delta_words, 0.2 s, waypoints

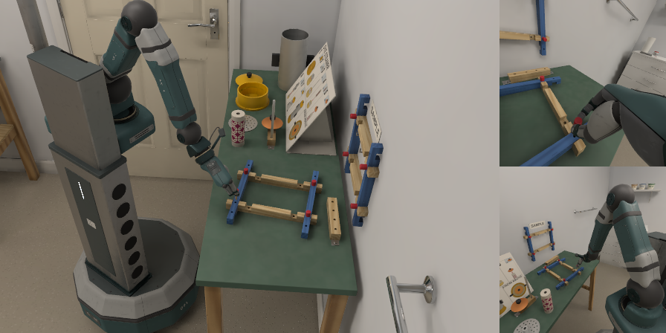R -24 1011 1058, 44 88 16, 35 -1 -94, 4, tips 15 33 124, 16 60 125, 6 44 67. Base. Camera 1095, 1 65 76, 100 -2 0

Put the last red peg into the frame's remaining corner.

R left 2 down 9 tipaway 0 close 4t500503499i500497499m500500500 B500500500
